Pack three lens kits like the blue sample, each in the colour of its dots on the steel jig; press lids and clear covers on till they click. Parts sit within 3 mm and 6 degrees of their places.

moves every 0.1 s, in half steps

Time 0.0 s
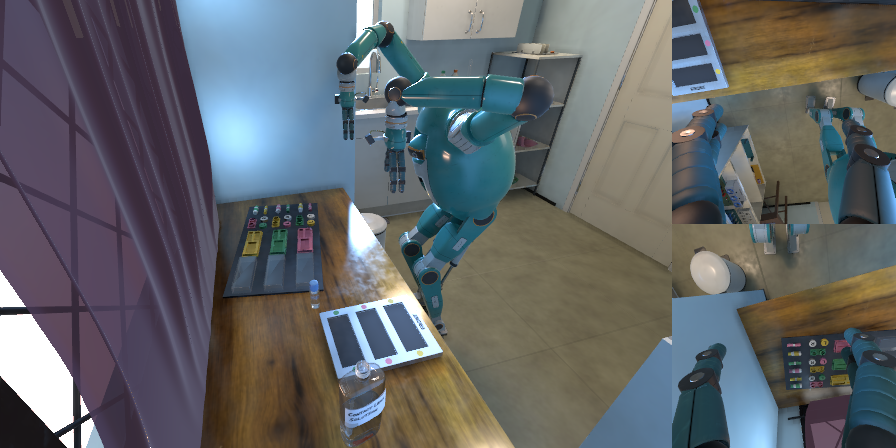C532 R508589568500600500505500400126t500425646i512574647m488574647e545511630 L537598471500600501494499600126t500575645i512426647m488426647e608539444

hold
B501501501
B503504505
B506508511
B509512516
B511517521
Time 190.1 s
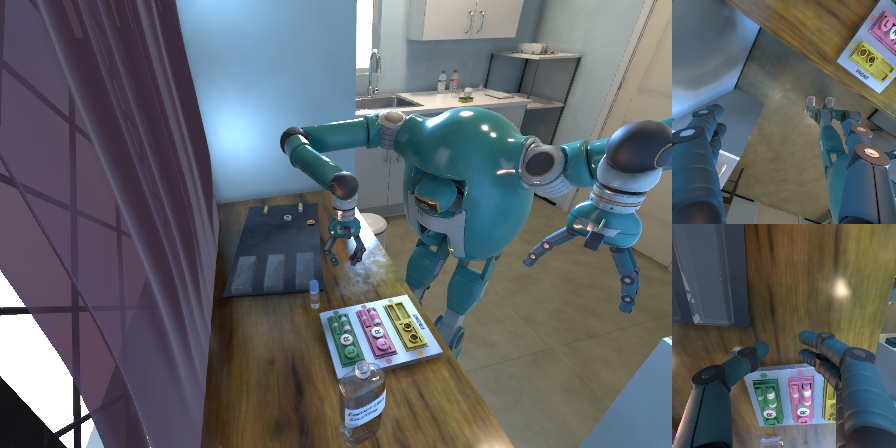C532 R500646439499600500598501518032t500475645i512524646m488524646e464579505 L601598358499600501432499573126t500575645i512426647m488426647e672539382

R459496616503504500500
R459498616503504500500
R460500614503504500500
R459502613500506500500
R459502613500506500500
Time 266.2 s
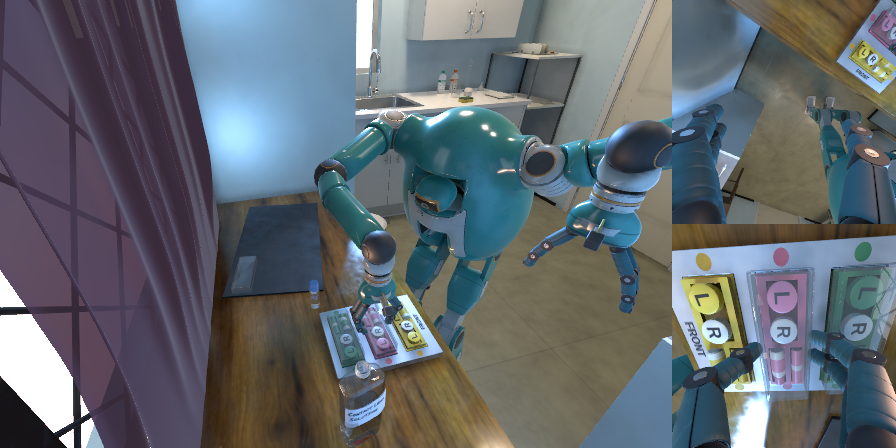C532 R520660390500600502403501476049t500467645i512534646m488534646e493591459 L601598358500600501432499573126t500575645i512426647m488426647e672538382

R500510500
hold
R500502500500500500500
hold
hold
R500508500
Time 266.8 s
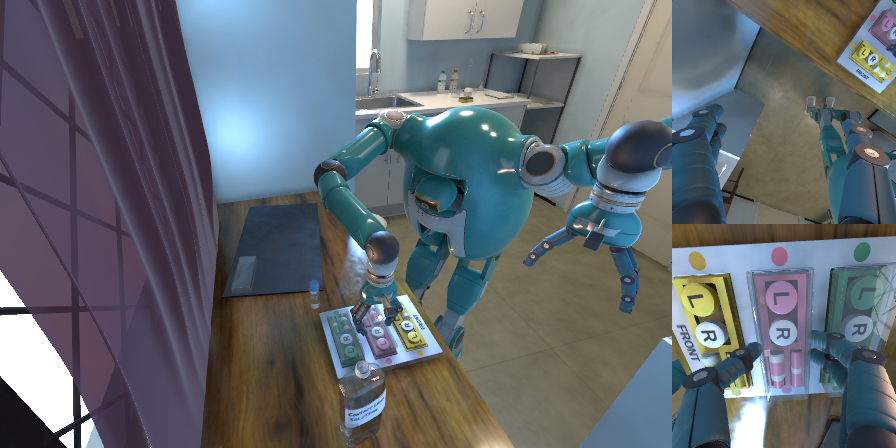C532 R520661390498600500403499476049t500467645i512534646m488534646e493591459 L601598358500600501432499573126t500575645i512426647m488426647e672538382

R500518500
R500528500
R500538500
R499538501t500535486i500471492m500472492
R499534501
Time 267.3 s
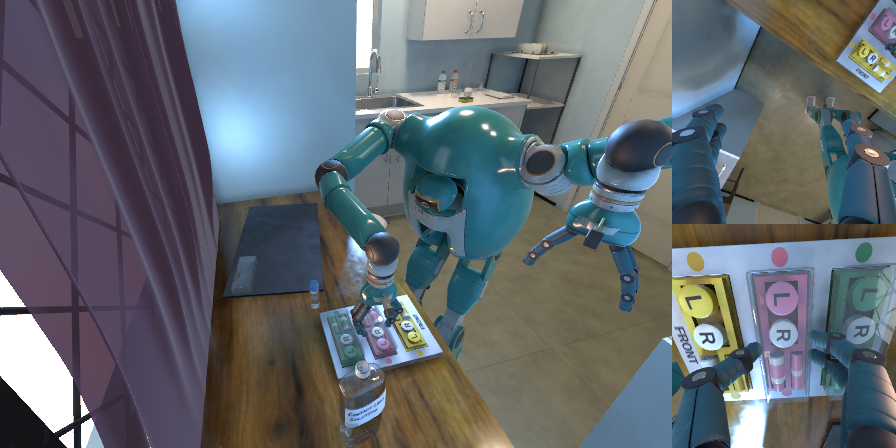C532 R520662390498600499403498476049t500468644i512534646m488534645e493592459 L601598358500600500432499573126t500575645i512426647m488426647e672538382

R499516501
R499500501
R499496501
R499494501
R500494500
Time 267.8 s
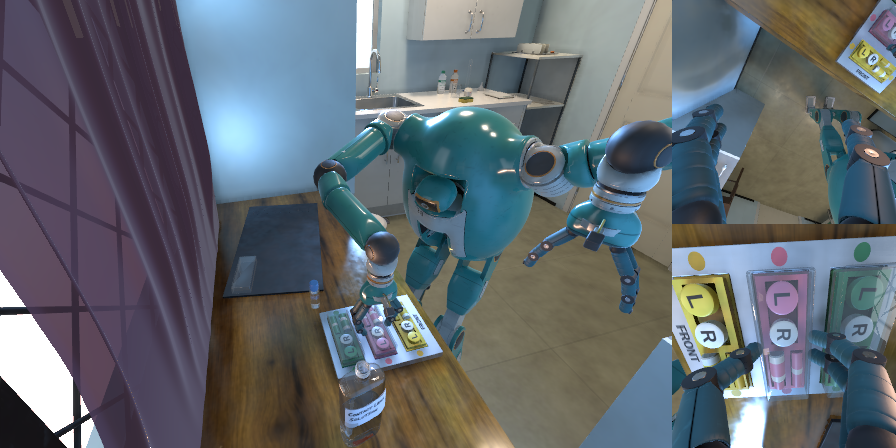C532 R520661390498600500403499476049t500468644i512534646m488534646e493591459 L601598358500600501432499573126t500575645i512426647m488426647e672538382

hold
hold
hold
R500498500
R500496500
hold
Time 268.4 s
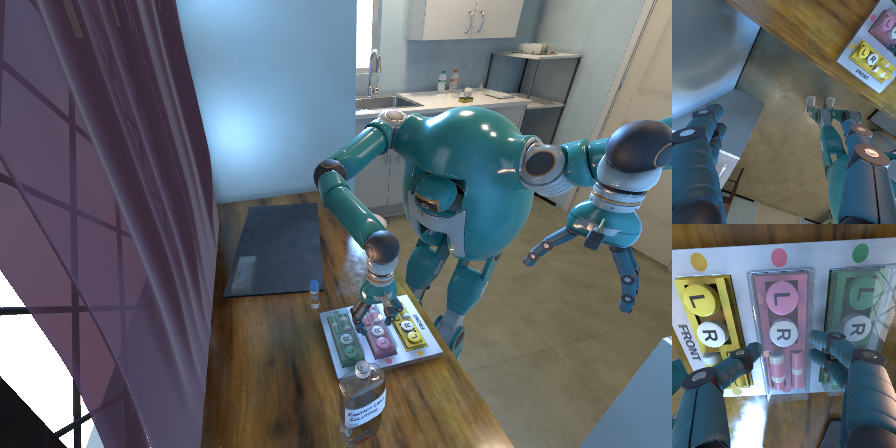C532 R520660390498600500403499476049t500468644i512534646m488534646e493591459 L601598358500600501432499573126t500575645i512426647m488426647e672538382

hold
hold
R500504500
R500510500t500526492i500478495m500478495
Rt500509498i500492499m500492499
Rt500499500i500501500m500501500
